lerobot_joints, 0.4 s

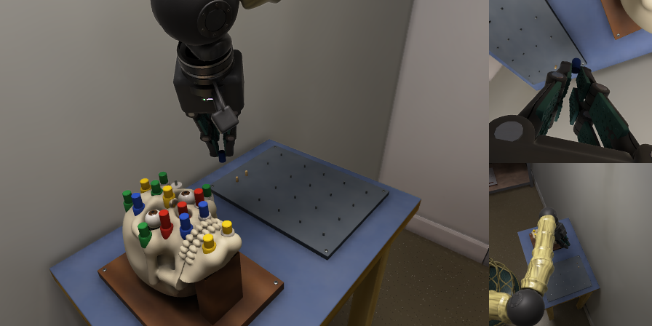R joints 129 20 65 114 -82 -81 122, 659 15 158, 35 -25 -90, 59 81 0, 10. Torso joints 461. Camera 240 244 414, 71 -46 -54, -57 -82 -5
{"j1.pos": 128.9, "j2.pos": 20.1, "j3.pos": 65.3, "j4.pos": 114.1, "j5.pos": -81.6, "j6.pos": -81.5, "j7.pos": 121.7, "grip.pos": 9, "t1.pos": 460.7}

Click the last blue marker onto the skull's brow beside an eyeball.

{"j1.pos": 130.0, "j2.pos": 12.6, "j3.pos": 69.7, "j4.pos": 110.3, "j5.pos": -76.7, "j6.pos": -83.6, "j7.pos": 125.0, "grip.pos": 0, "t1.pos": 461.5}
